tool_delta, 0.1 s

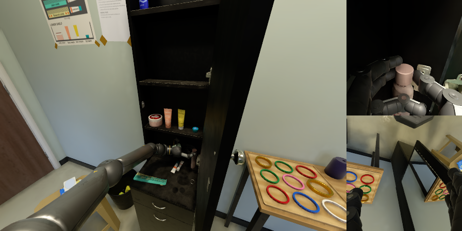R 298 190 51, -24 93 29, -97 -20 -16, 126, tips 0 -75 145, 23 74 147, 0 74 147, -23 74 147. L 135 551 605, 100 8 1, 1 0 -100, 22, tips 0 20 144, 23 -12 146, 0 -19 149, -23 21 106. Base. Head 17 25. Camera 695, 0 43 90, 100 0 0

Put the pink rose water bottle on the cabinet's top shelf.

R500500500 L510510488500500500486t500488496i500500501m500516494r500500500
